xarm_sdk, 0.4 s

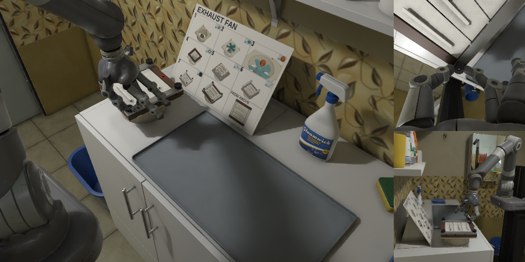R 485 219 124, 3 -6 -100, 40 -91 7, 19, tips 0 -23 175, 30 116 164, 0 20 177, -30 116 164. Camera 26 -463 809, 53 47 -71, 65 -76 -2
arm.set_servo_cartesian([484.5, 219.0, 123.9, 175.9, -0.2, 23.5])
arm.set_gripper_position(107)
arm.move_thumb(0.0, -22.7, 174.9)
arm.move_index(30.3, 115.9, 163.7)
arm.move_middle(0.0, 19.7, 177.4)
arm.move_ring(-30.3, 115.8, 163.9)

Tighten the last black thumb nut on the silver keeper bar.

arm.set_servo_cartesian([484.4, 219.4, 122.3, 175.9, 0.1, 11.9])
arm.set_gripper_position(19)
arm.move_thumb(0.0, -0.2, 166.1)
arm.move_index(30.3, 103.3, 172.2)
arm.move_middle(0.0, -14.2, 160.5)
arm.move_ring(-30.3, 103.2, 172.4)
